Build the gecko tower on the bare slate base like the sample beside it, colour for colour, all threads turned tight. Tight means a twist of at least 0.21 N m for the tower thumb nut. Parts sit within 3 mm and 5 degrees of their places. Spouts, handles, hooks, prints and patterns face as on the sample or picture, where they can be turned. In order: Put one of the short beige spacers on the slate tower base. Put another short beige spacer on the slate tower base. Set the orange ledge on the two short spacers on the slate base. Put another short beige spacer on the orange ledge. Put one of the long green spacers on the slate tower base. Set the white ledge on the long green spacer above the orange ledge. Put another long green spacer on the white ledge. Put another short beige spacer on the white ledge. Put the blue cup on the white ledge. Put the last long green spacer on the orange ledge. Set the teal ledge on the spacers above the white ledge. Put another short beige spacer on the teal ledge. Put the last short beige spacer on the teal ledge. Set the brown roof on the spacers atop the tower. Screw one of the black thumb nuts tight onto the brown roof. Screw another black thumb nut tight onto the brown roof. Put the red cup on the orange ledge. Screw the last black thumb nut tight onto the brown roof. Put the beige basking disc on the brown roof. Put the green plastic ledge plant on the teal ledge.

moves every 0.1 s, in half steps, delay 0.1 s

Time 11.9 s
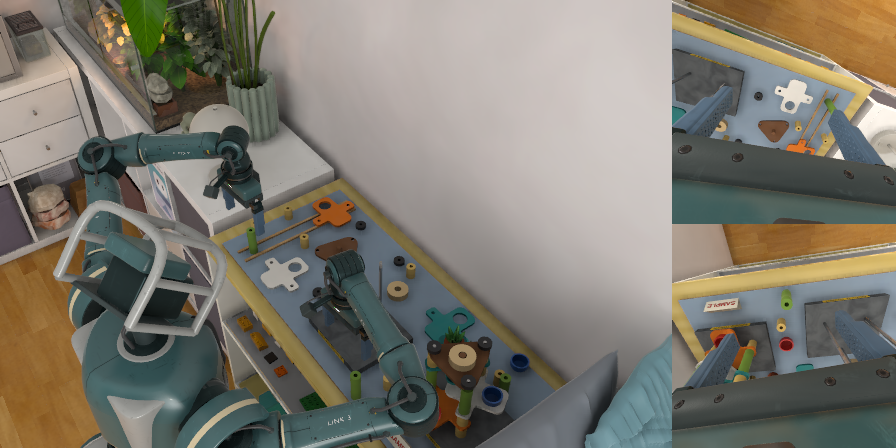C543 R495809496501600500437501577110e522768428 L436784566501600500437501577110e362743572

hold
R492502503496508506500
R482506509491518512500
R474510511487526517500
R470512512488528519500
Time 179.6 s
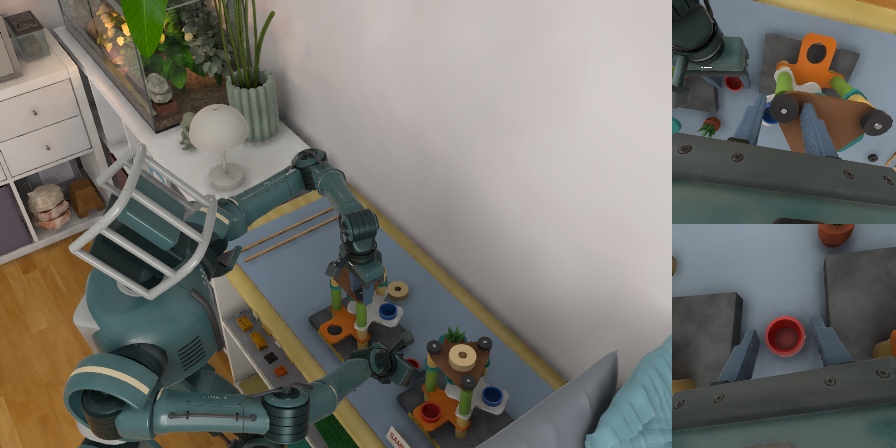C543 R532860516552571548569500427059e466785436 L502813532501600500440501580040e475775599

L500500500500396500500
L500500500500394500500
L500500500500394500500
L500500500500396500500
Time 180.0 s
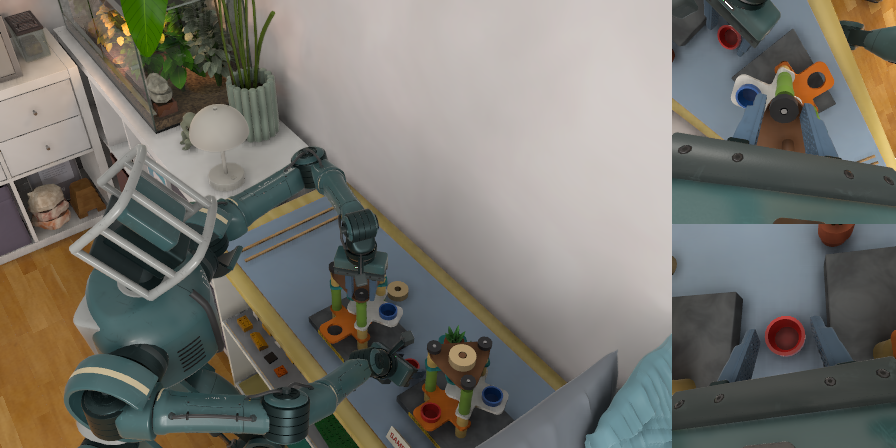C543 R532860516552571548569500427059e466786436 L502813531501600500401501515040e475774599

L500500500500396500500
L500500500500396500500
L500500500500396500500e497488503
L500500500500396500500
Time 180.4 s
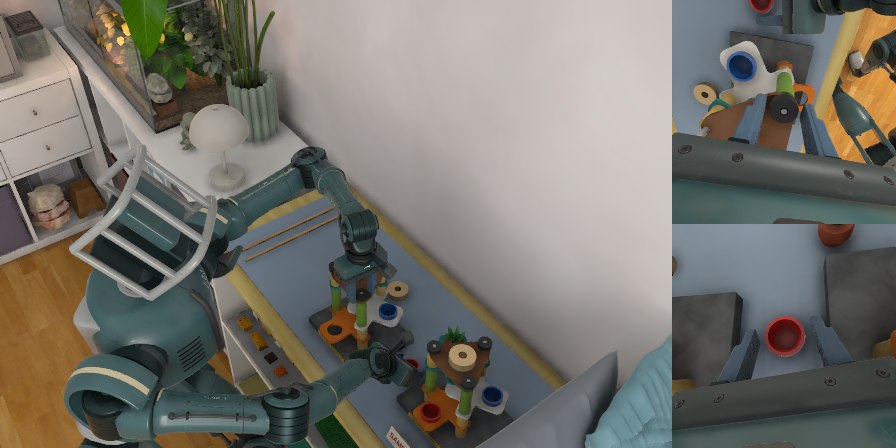C543 R532860516552571548569500427059e466786436 L502813531501600500418501442040e475773599

L500500500500396500500
L500500500500396500500
L500500500500394500500
L500500500500396500500
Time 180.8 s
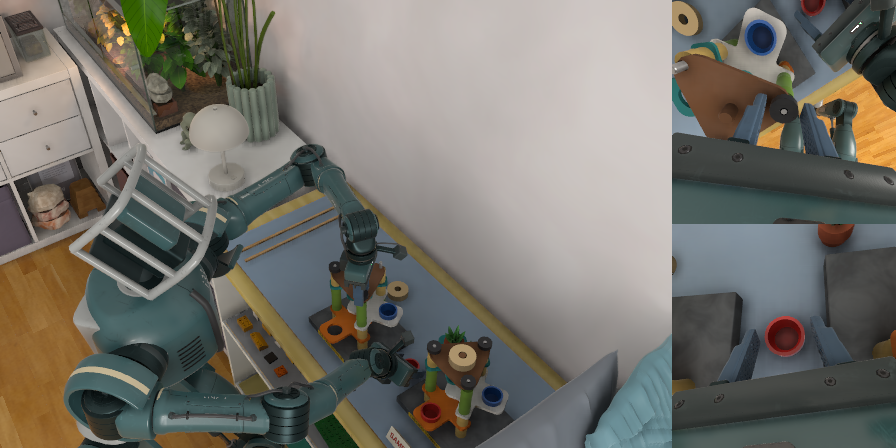C543 R532860516552571548569500427059e466786436 L502813531501600500481500402040e474772599

L500500500500396500500
L500500500500404500495e498490501
L500500500500442500500
L500500500500486500495
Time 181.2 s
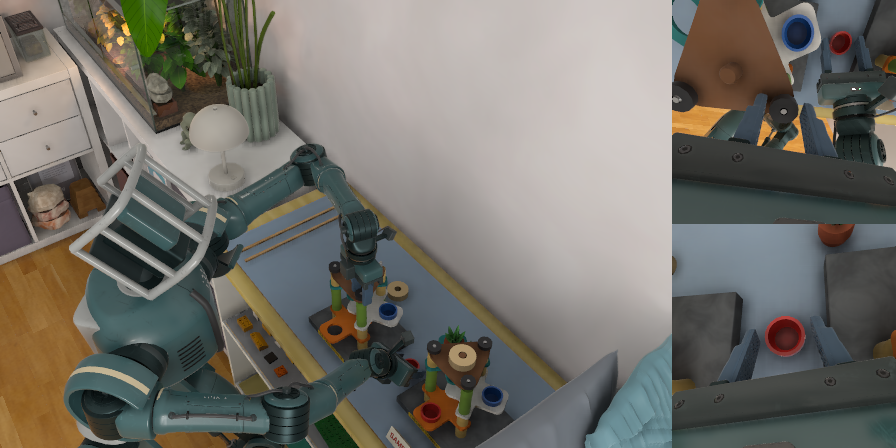C543 R532860516552571548569500427059e466786436 L502813531501600500553499415035e474771599

L500500500500514500500
L500500500500534500495
L500500500500564500500
L500500500500590500495
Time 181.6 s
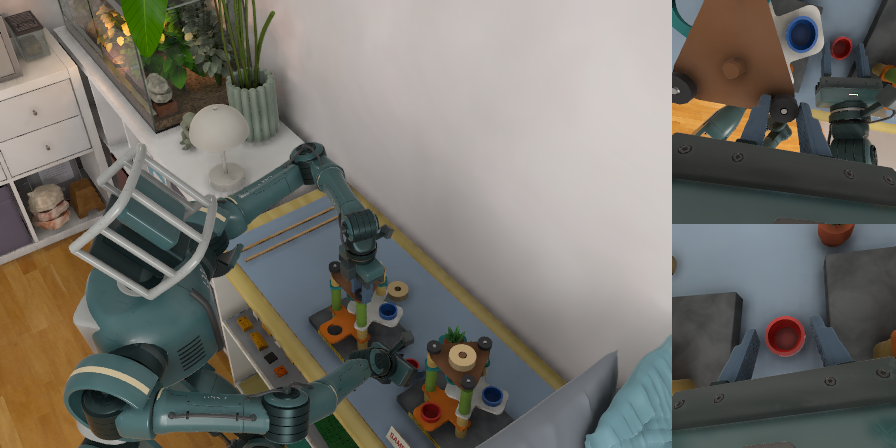C543 R532860516552571548569500427059e466786436 L502813531501600500550499413030e474771599

L500500500500604500500
L500500500500606500504
L500500500500606500500
L500500500500606500500e499500503
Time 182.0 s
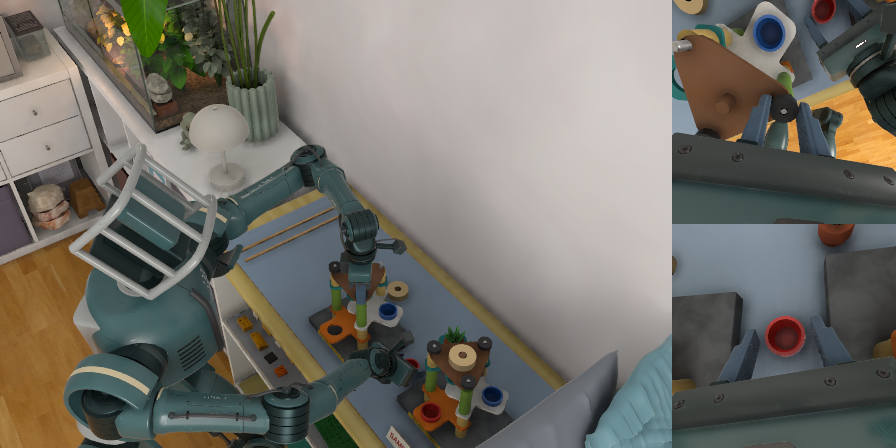C543 R532860516552571548569500427059e466786436 L502813531501600500481500402030e475772599

L500500500500606500500
L500500500500606500500
L500500500500606500500
L500500500500606500500
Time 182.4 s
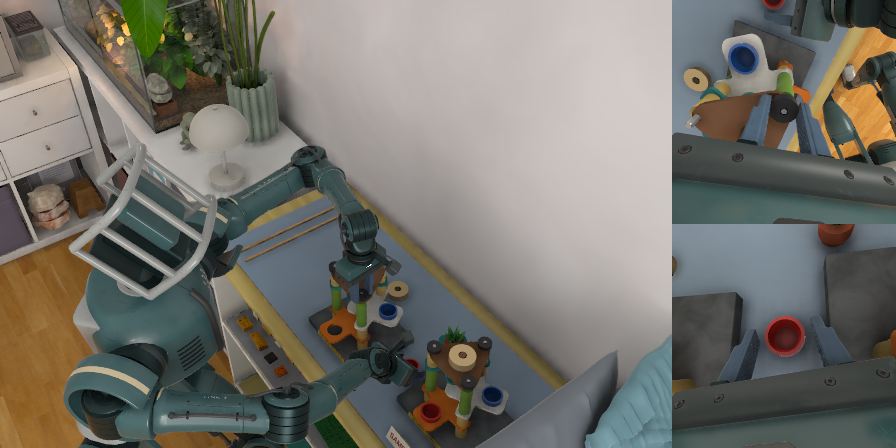C543 R532860516552571548569500427059e466785436 L502813531501600500418501443030e475773599

L500500500500608500500e500502500
L500500500500608500500
L500500500500606500500
L500500500500606500500
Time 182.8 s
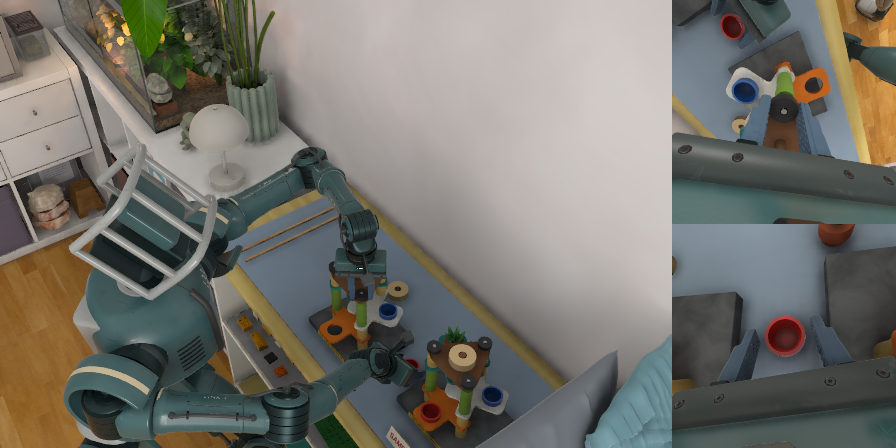C543 R532860516552571548569500427059e466786436 L502813531501600500402501518030e475774599

L500500500500606500500e501500497
L500500500500606500500
L500500500500606500500
L500500500500608500500
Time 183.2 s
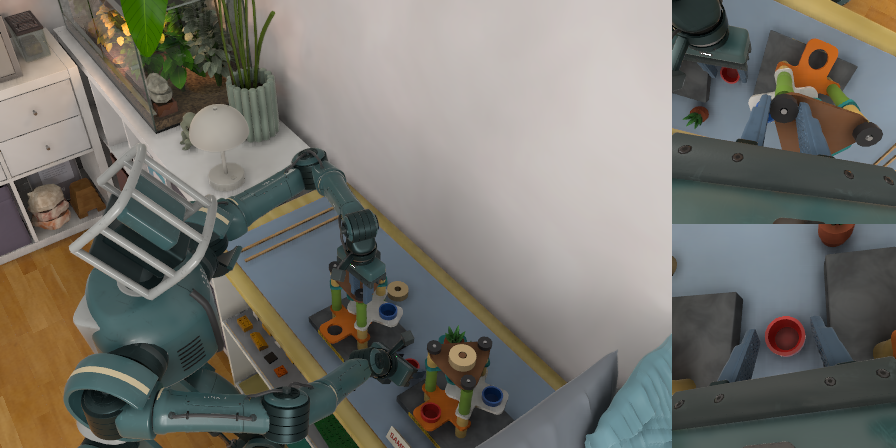C543 R532860516552571548569500427059e466786436 L502813531501600500443501582030e475775599

L500500500500606500500
L500500500500606500500e500500500
L500500500500606500500
L500500500500598500500
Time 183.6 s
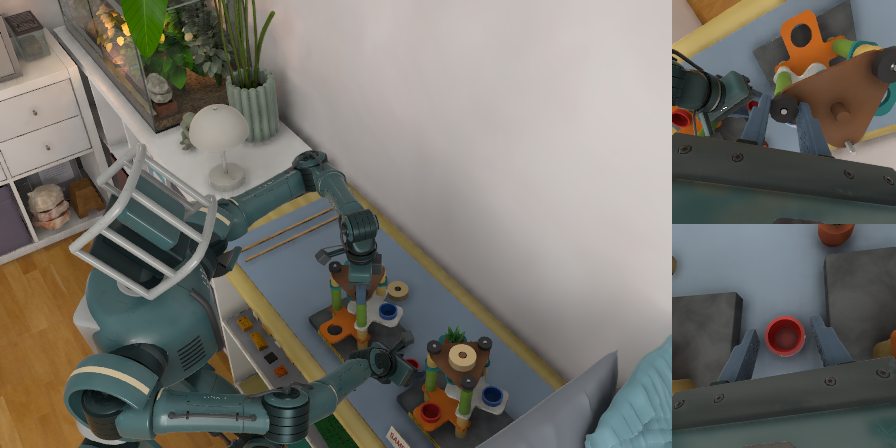C543 R532860516552571548569500427059e466785436 L502813531501600500518500598030e475776599

L500500500500564500500
hold
hold
hold
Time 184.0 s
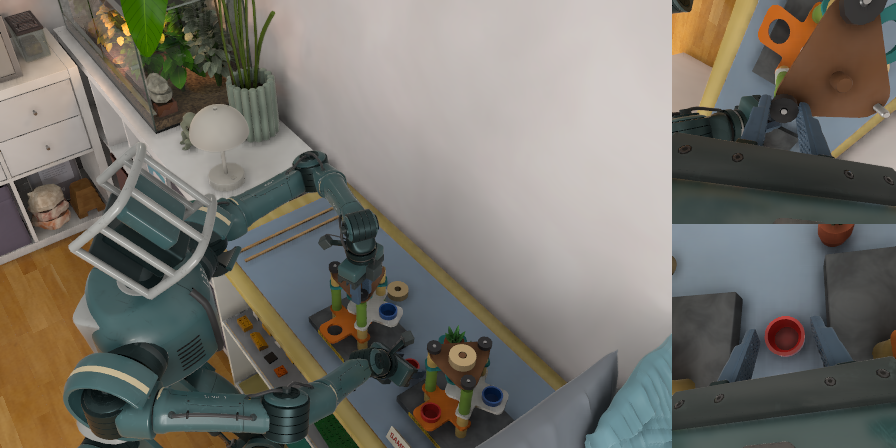C543 R532860516552571548569500427059e466785436 L502813531501600500561500579030e475776599

L500500500500500500510
hold
hold
hold
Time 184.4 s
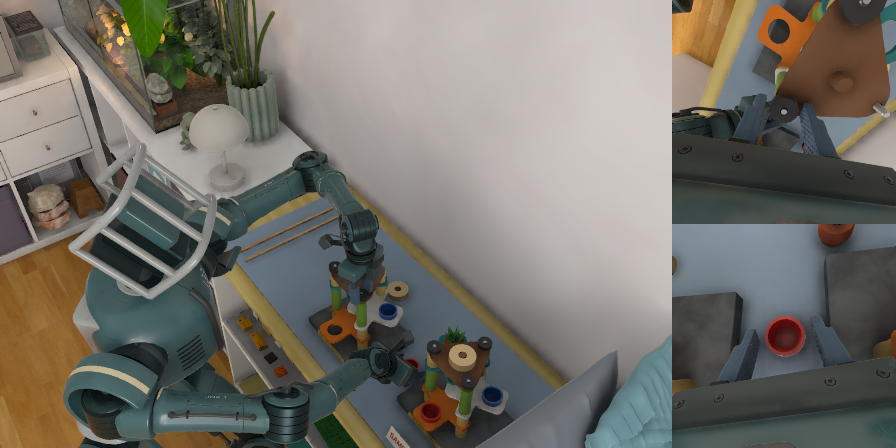C543 R532860516552571548569500427059e466785436 L502813531501600500561500579040e475776599

L500500500500476500500
L500500500500434500500
L500500500500404500500e498490501
L500500500500394500500
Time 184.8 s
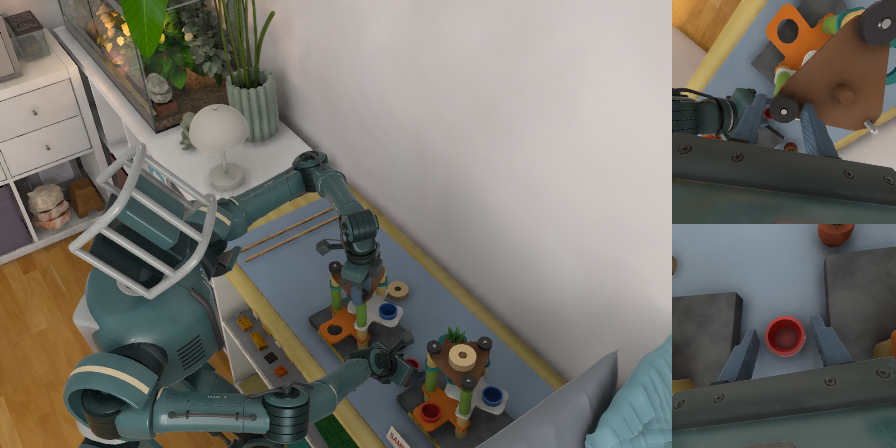C543 R532860516552571548569500427059e466785436 L502813531501600500534500594040e475776599

L500500500500394500500
L500500500500394500500
L500500500500392500500
L500500500500394500500
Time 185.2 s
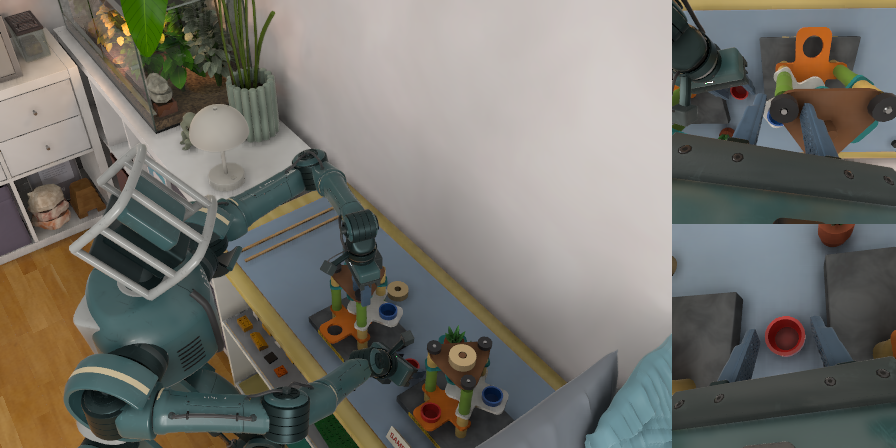C543 R532860516552571548569500427059e466786436 L502813531501600500457500590040e475775599

L500500500500392500500e497490503
L500500500500392500500
L500498500500394500500
L500500500500394500500
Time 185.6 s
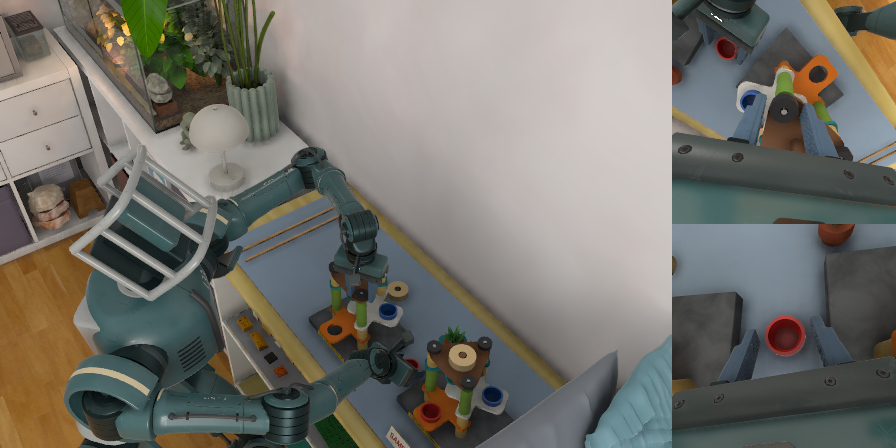C543 R532860516552571548569500427059e466786436 L502813531501600500406501533040e475774599

L500500500500394500500
L500500500500392500500
L500500500500392500500
L500500500500392500500e497488503
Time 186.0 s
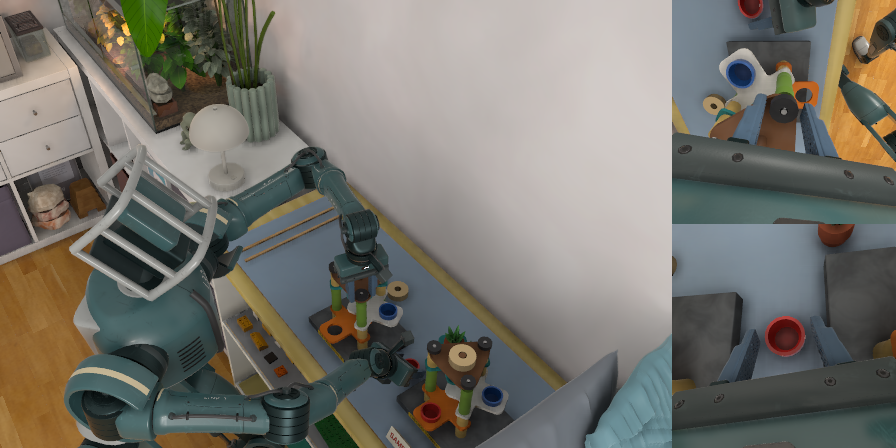C543 R532860516552571548569500427059e466786436 L502813531500600500410500456040e475774599

L500500500500394500500
L500500500500394500500
L500502500500394500500
L500500500500392500500
